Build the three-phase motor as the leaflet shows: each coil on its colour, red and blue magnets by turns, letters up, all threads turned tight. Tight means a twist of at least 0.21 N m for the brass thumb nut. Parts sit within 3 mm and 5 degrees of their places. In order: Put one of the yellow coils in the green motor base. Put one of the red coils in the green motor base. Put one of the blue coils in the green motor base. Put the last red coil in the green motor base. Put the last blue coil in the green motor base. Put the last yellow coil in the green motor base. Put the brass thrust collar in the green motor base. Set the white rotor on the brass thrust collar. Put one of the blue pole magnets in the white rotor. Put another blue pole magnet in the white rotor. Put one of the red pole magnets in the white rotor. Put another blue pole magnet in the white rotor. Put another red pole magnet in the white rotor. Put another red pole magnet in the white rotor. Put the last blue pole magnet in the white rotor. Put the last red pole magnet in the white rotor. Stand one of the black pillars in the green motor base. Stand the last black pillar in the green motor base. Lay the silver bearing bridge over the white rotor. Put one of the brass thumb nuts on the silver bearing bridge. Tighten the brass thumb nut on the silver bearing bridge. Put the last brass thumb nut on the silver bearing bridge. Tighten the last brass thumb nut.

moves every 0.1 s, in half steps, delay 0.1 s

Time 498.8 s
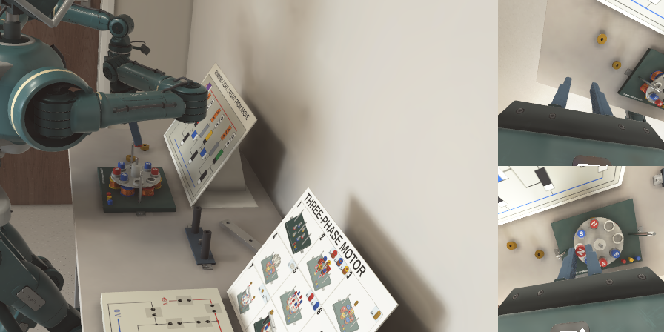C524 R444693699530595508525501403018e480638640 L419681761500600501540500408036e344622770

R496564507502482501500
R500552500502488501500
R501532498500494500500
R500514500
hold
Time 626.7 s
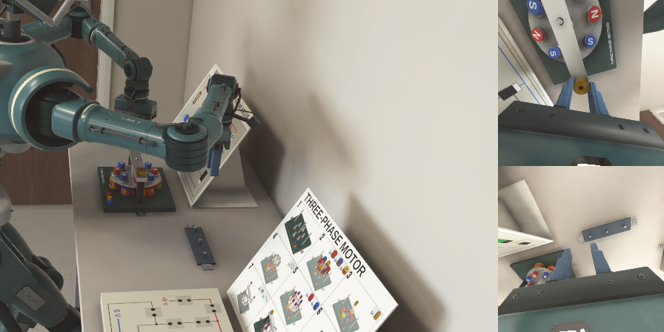C524 R499681646500600501520501402036e485637572 L440697710500600501410500544027e386628761

L499498498499614502500
L499498498499614502500
L499498498499614502500
L499498498500614500500e500500500
L498498499500614500500
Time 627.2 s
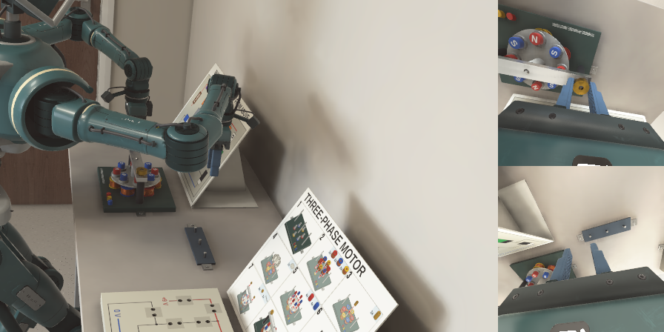C524 R499681646500600501520501402036e485637572 L440697710500600501493499600027e386629761

L498498499499610502500
L498498499501576502500
L498498499500532500500
hold
L498498499500500500500
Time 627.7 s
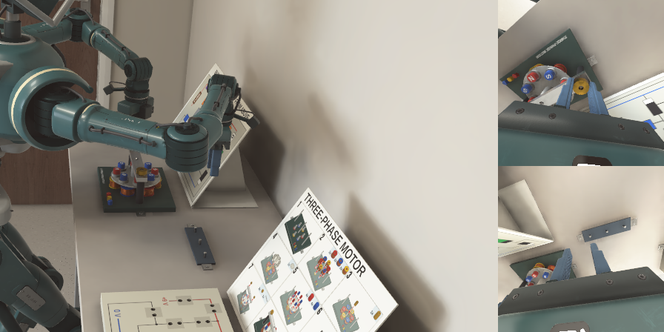C524 R499681646500600501520501402036e485637572 L440697710500600501547499588027e386631761

L498498499500500500510
hold
hold
hold
L500500500500496500500
L500500500500462500500e503494497
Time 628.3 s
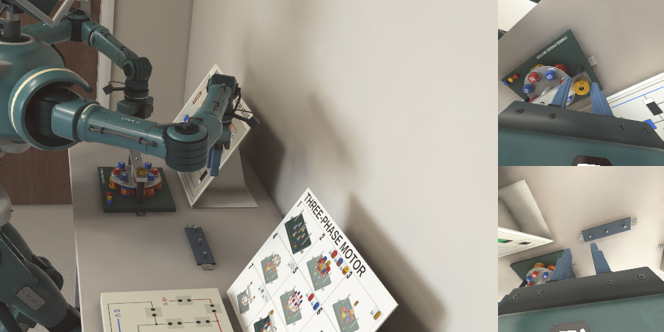C524 R499681646500600501520501402036e485637572 L440696710500600501547499588037e386630761

L500500500500418500500
L500500500500392500500e503494497
L500500500500386500500
L500500500500386500500
L500500500500388500500e501492498
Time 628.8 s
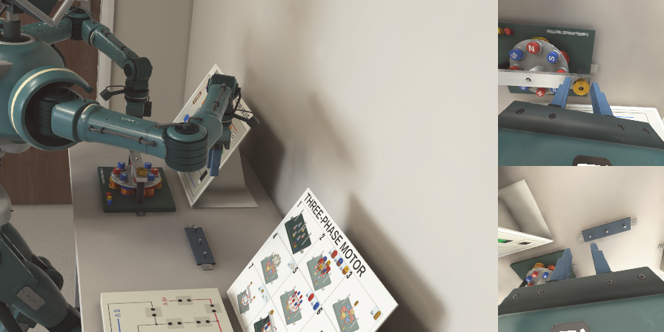C524 R499681646500600501520501402036e485636572 L440696710500600501468499595037e386629761

L500500500501386498500
L500500500501386498500
L500500500500386500500e503492497
L500500500500386500500
L500498500500386500500
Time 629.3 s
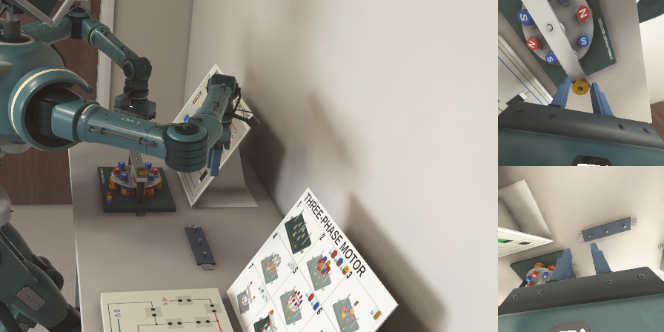C524 R499681646500600501520501402036e485636572 L440696710500600501402500520037e386627760

L500500500500386500500e503494497
L500500500500386500500
L500500500500388500500
L500500500500386500500e501492498
L500500500501386498500
